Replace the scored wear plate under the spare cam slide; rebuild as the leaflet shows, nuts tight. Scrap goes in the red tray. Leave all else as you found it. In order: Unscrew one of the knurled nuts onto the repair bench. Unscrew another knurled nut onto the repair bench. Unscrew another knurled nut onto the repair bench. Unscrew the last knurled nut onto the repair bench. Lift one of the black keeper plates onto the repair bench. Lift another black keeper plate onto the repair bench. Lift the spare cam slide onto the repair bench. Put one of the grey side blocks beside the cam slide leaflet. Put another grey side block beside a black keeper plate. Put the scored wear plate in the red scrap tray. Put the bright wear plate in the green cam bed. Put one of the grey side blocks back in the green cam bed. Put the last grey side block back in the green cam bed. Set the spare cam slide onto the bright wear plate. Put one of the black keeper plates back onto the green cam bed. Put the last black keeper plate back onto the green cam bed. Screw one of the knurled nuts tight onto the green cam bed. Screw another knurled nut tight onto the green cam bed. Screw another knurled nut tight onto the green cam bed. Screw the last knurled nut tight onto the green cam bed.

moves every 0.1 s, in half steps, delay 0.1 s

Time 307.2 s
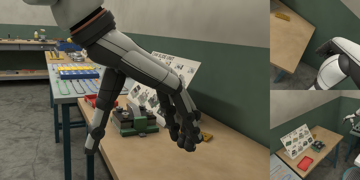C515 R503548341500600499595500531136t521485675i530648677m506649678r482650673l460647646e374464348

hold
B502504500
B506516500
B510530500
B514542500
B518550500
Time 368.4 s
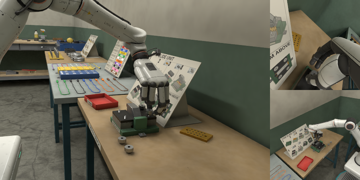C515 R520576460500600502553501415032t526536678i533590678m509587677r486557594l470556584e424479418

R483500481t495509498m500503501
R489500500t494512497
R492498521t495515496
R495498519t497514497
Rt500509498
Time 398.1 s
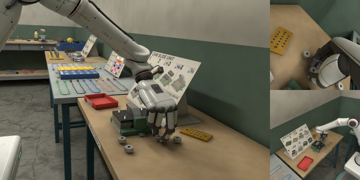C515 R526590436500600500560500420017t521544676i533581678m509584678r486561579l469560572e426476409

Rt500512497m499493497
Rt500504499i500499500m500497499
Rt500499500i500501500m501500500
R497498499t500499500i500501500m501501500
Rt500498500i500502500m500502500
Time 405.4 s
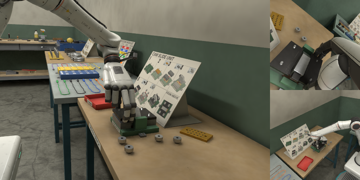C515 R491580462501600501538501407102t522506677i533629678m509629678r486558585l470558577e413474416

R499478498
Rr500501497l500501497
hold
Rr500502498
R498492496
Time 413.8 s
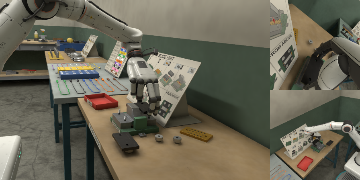C515 R514575470501600500539500408102t521506677i534629678m509629678r486560580l469559572e426485426

R520462461500470500500
R524478455500464500500
R524486455500464500500
R524490455500464500500
R523492457500462500500
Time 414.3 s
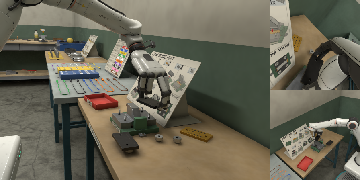C515 R520567460499600500565501424102t521506677i534629678m509629678r486561580l469560572e420475413

R524494455499462498500
R524494455501464497500
R522500455501464497500
R521506458499466498500
R523518457499466498500
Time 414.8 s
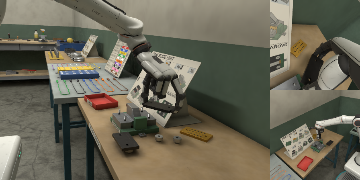C515 R526568449499600500586500449102t522506677i534629678m509629678r486561580l469560572e415470404

R524530455501464497500
R522546455502464499500
R521558458502466499500
R516564471501478497500
R505558482501488497500
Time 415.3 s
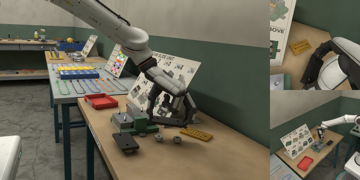C515 R532579438499600499598501481102t521506677i534629678m509629678r486561580l469560572e416469398

R499538494
R499522498
R499508498t502532498m499483498
hold
hold
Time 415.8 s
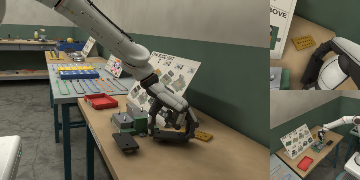C515 R533589436500600499599500486102t521505677i534628678m509629678r486561580l469560572e420471399

R497500499t502524499i499488500m500487499
Rt500508500i500496500m500496500
Rt500499500i500501500m500501500
R499498498t500499500i500501500m500501500
Rt500499500i500502500m500502500
Rt500499500i500502500m500502500
R497488499t500495500i500505500m500505500r500499502l500499502
R497478499t500494500r500500505l500500504
R497472499t500496500r500499506l501498505
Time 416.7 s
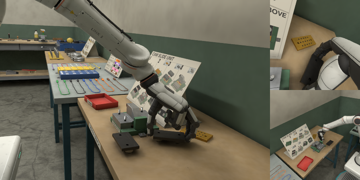C515 R533589436500600499599500486111t521501677i534633678m509633678r486561580l468560573e419471399

R497476499t500499500r500495506l502497508
R499486498r500496506l501497506
Rr500499507l501498504
Rl500500502
Rl501500502
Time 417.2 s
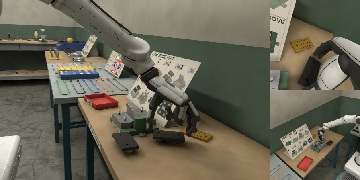C515 R533584436500600499599500486117t521497676i534635678m509635678r486557592l470555583e418470398

R497496499t500503500i500496500m500497500
R496490500t500509500i500490500m500491500
R495482502500498500500t500513500i500487500m500488500
R495478502t500512500i500487500m500488500
R495478502500498500500t500512500i500487500m500488500
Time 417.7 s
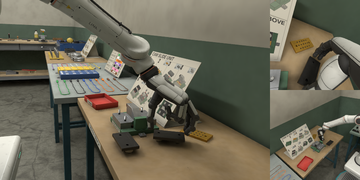C515 R533582437500600499599500487095t522508677i534623678m509625678r486557594l470556584e416469397

R490478507500496500500t500511500i500487500m500488500
R484478514500492500500t500510500i500488500m500488500
R481478517500492500500t500510500i500488500m500488500
R479478516500492500500t500509500i500495500m500488500
R476480519502490499500t500509500i500496500m500495500
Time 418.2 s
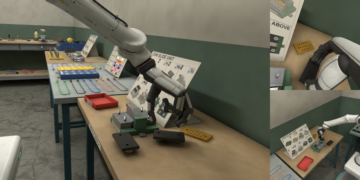C515 R530576440500600499600500492058t522525677i534603678m509605678r486557594l470556584e412467396

R473478523503488501500t500503500i500501500m500501500
R469476524501486502500t500504499i500495499m500498499r500500499
R468476527500486500500t500501500i500498500m500498500r500499500
R468480527500486500500t500502500i500500501m500499500r499500500
R467482530503484501500t501512498i500497500m500496499r500500497l500500498
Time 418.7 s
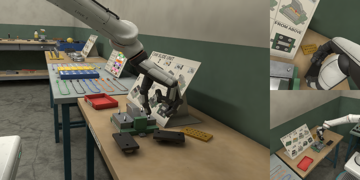C515 R522571447501600499600499504047t522532676i534600678m509600677r486557594l470556584e405465394

R466484528503484501500t499500500i500499500m500501500r500501500l500500501
R466486528503486501500t500507499i500495499m500496499r500500499l500500499
R467490530501486502500t499496501i500501500m500501501r500500502l500500501
R467490530501484502500
R465492531503484501500
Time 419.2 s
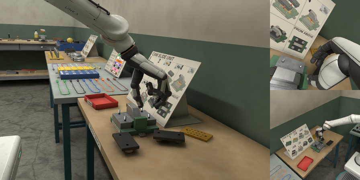C515 R513567456501600499598499519040t521537676i534598678m509598677r486557593l470556584e400464392

R465496529503486501500
R469498524500486500500
R472496525502486499500
R476498519503490501500
R480500515501492502500
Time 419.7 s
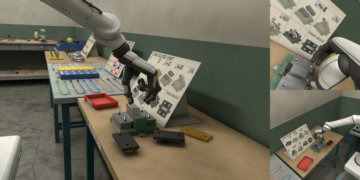C515 R505566464502600500595498532043t521534676i534599678m509599678r486557594l469556584e397464391

R484502514501492502500
R485502511503494501500
R490506507
R496510502500498500500
R498514501
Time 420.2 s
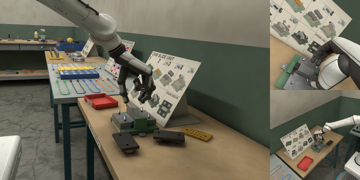C515 R501567467501600501593499536043t521534676i534599678m509599678r486557594l469556584e396464391

R497512499
R497506499
hold
hold
hold
R498512496
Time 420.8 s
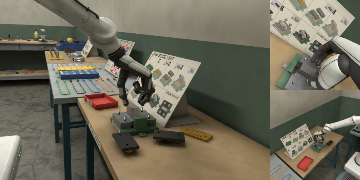C515 R501570467501600500593499537043t521534676i534599678m509599678r486557594l469556584e397464392

R498526496
R498532496
R499526498500500500500
R499516498
hold
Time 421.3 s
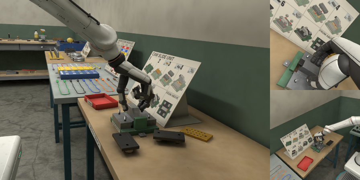C515 R501576467500600500593500537043t521534676i534599678m509599678r486557594l469556584e399464393

R499498498500500500500
hold
hold
Rt500502500i500498500m500498500
Rt500504500i500496500m500495500
Rt500504500
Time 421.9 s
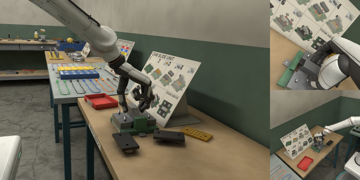C515 R501577467500600500593500537041t521535676i534598678m509598678r486557594l469556584e400464393

Rt500504500i500496500m500495500
Rt500503500i500496500m500495500
Rt500503500i500496500m500495500
Rt500503500i500496500m500501500
Rt500504500i500496500m500501500
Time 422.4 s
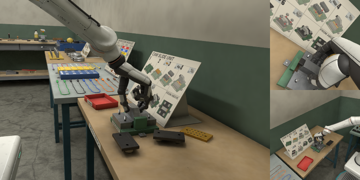C515 R501577467500600500593500537029t521541676i534592678m509591678r486557594l469556584e400464394

Ri500501500
Rt501506499i499496499m500496499r500500499
Rt502523492i498487496m499487495r500500496l501500497
Rt504539484i497478492m499480491l501501496
Rt505543481i497476491m499478490r500500496
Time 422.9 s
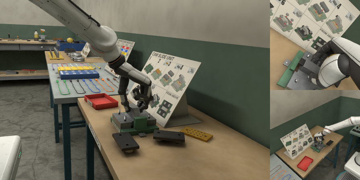C515 R501577467500600500593500537024t521545676i533590678m509591677r486557591l470556582e400464393

R499492498t505543481r500500496l501501496
R499484498r500500496
R499474498r500501496l500501497
R499462498r500501496l500501497
R499466498
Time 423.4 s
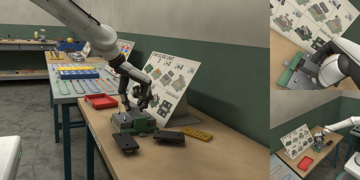C515 R501575467500600500593500537023t522546676i534590678m509590677r486558585l470558576e399464393

R499472498r499501496l500501497
hold
R500486500
R497488499r500502498l500501498
R493472503500506500500
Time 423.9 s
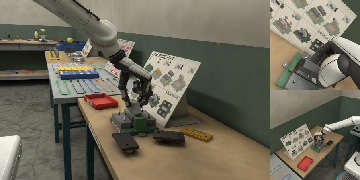C515 R501572467500600500593500537023t522546676i534590678m509590677r486558581l469559573e398464392

R488458507500514500500
R479456518500524500500
R471464524500532500500
R468474527499536498500
R468484527497536499500
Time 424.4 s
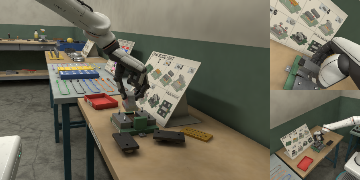C515 R495565472500600500599500514023t521546676i534590678m509591677r486560579l469560572e395464392

R468490527498536501500
R466490528498538501500
R466490528500538500500
R468492527498536501500
R467494525499534503500
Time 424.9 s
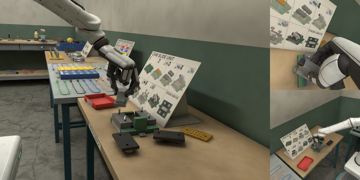C515 R487564480501600500598499479023t521546676i534590678m509591677r486560579l469560572e398465401

R467498525499534503500
R469512524498534501500
R471528524498534501500
R471546524499534503500
R471554524500532500500
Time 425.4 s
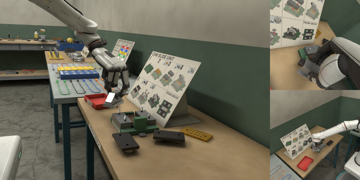C515 R479572488500600500586500448023t521546676i534590678m509591677r486560579l469560572e403470415

R477554517500526500500
R486544508501514502500
R494530501501506502500
R497516497
R498500496
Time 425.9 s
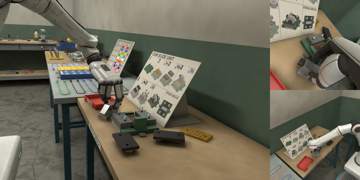C515 R475584491500600500578500437023t521546676i534590678m509591678r486560579l469560572e405475423

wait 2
R498500496t503523493i498488497m499489496
Rt499500500i500499500m500499500
R498498496t500499500i500501500m500501500
Rt500499500i500501500m500501500
Rt500499499i500502499m500502499
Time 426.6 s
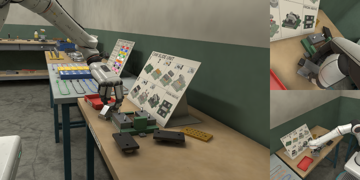C515 R475585491500600500578500437028t521543676i534592678m509592678r486560579l469560572e406475423

R499498498t500498500i500503500m500503500
R499488498t500490500i500509500m500508500r500500504l501498504
R498478496t500485500i500513500m500513500r500498505l500498504
R498472496t500483500i499516500m500516500r500498510l501497508
R499470498t500484500i499517500m500517500l500499505
R499468498t500484500i500517500m500517500r500499506l500500504
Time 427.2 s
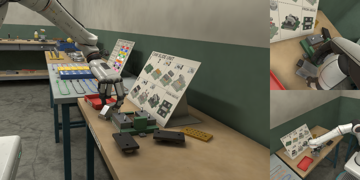C515 R475580490500600500578500437063t521525676i534609678m509610678r486558588l469557579e405474422

R499466498t500483500i500517500m500516500r500500503l500500502
R501472493500504500500t500483500i500517500m499516500r500500503l501500502
R505480487500506500500t500484500i500515500m499515500r500500502l501500502
R507486482500508500500i500507500m500508500l501500502
R510488478500510500500i500502500l500499502
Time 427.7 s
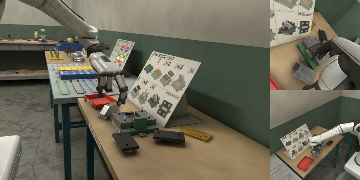C515 R476574489500600500576500435117t521498676i534637678m509636678r486557593l469557583e404473419

R513492470500514500500l500499501
R516494462500518500500
R518496457500520500500l501500501
R520496456498520501500
R521498454497520499500
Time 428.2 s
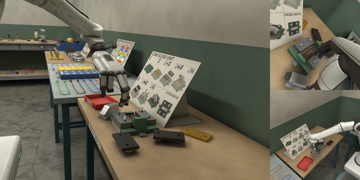C515 R480572480500600500565501424120t521496676i534637678m509637678r486557593l470556585e406472417

R519498454499522498500
R519498454500522500500
R519496454500522500500
R519496459500518500500
R516496462498516501500
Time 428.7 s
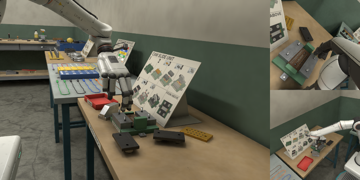C515 R486572469500600501550501413120t521496676i534637678m509637678r486557594l470556585e409472415

R514498468497516499500
R512500473499514498500
R507504482500508500500
R503510488
R501516493500502500500
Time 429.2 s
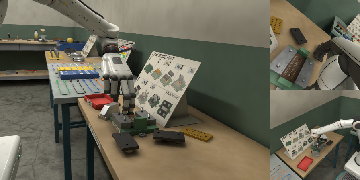C515 R490572461500600501538501408120t521496676i534637678m509637678r486557594l470556585e411472414

R500518496
R498522496
R498522496
R499514498
R499502498
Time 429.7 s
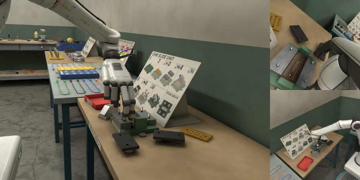C515 R490578461500600500537500407120t521496676i534637678m509637678r486557594l470556585e413473416

hold
hold
R499512498
R499528498
R499536498
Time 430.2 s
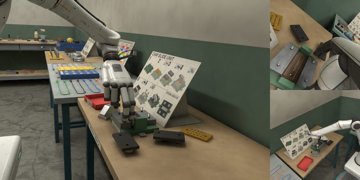C515 R490579461500600501537501407120t521496676i534637678m509637678r486557594l470556585e413473416

R501532497
R499516498
R499502498502498499500
hold
hold
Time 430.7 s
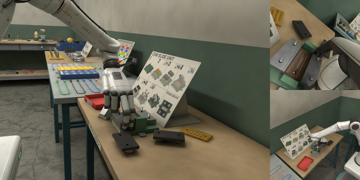C515 R490586461500600501538501407120t521496676i534637678m509637678r486557594l470556585e414475418

Rt500505500i500497500m500497500
Rt500507500i500495500m500495500
Rt500506500i500495500m500495500
Rt500506500i500495500m500495500
Rt500506500i500495500m500495500
